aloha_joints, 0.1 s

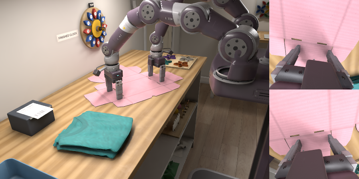R joints -7 41 23 92 0 24 -52, 463 -137 15, 0 0 -100, 86 -51 0, 94. L joints -6 63 9 63 0 46 -115, 577 132 15, 0 0 -100, -86 52 0, 94. Torso joints 730. Base. Camera 46 940 492, 41 -80 -43, -89 -45 -3
[-0.108, 1.092, 0.158, 1.096, 0.003, 0.797, -2.010, 1.00, -0.127, 0.720, 0.395, 1.604, 0.005, 0.419, -0.913, 1.00, 0.730, 0.000, 0.000, 0.000]

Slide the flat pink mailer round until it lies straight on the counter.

[-0.106, 1.063, 0.181, 1.140, 0.005, 0.768, -1.978, 1.00, -0.123, 0.715, 0.404, 1.615, 0.004, 0.397, -0.942, 1.00, 0.729, 0.000, 0.000, 0.000]
